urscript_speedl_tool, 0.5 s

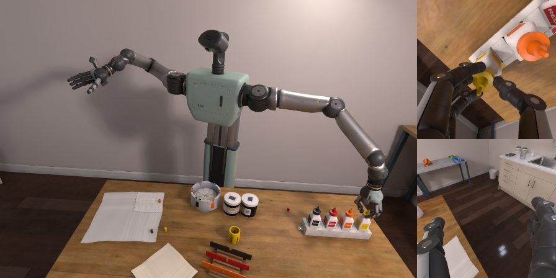R -600 398 1177, -56 34 -75, -81 -3 59, 126, tips 0 -75 145, 23 74 147, 0 74 147, -23 74 147. L 809 864 883, 9 99 -7, -67 12 74, 28, tips 0 18 144, 23 -10 144, 0 -28 148, -23 -11 144. Base. Camera 1007, 2 49 87, 100 -5 0

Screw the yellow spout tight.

speedl(in_tool([0.000, -0.001, 0.000, 0.00, 0.00, 0.00]), a=5) # right
rq_move(0) # right
set_thumb([0.000, 0.000, 0.000]) # right
set_index([0.000, 0.000, 0.000]) # right
set_middle([0.000, 0.000, 0.000]) # right
set_ring([0.000, 0.000, 0.000]) # right
speedl(in_tool([-0.003, -0.002, 0.001, 0.02, 0.23, 1.95]), a=5) # left
rq_move(228) # left
set_thumb([0.000, 0.000, 0.000]) # left
set_index([0.000, 0.000, 0.000]) # left
set_middle([0.000, 0.000, 0.000]) # left
set_ring([0.000, 0.000, 0.000]) # left
set_base([0.000, 0.000, 0.000])
